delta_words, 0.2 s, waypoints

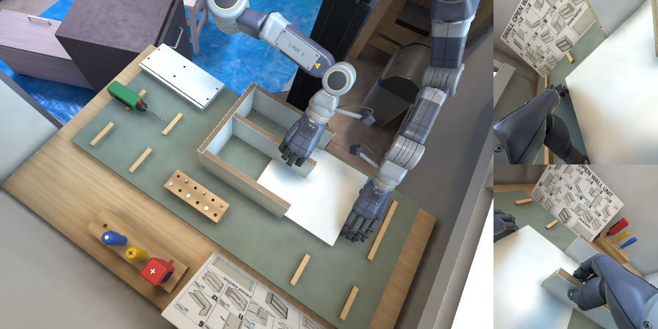R 194 708 295, 0 100 0, -53 0 -85, 10, tips 15 35 124, 21 60 125, 4 60 125, -13 59 122, -28 59 109. L 379 813 168, 11 99 -7, 52 0 85, 96, tips 15 37 106, 21 -130 107, 4 -131 109, -13 -131 105, -31 -125 83. Base. Camera 840, 7 93 35, 100 -7 0

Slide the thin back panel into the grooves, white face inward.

R up 2 tipaway 0 close 10t503530486i499485494m501492496r501494497l500499500 L left 9 up 1 away 5 tipleft 1t500500500i500500500m500500500r500500500l500500500 B500500500
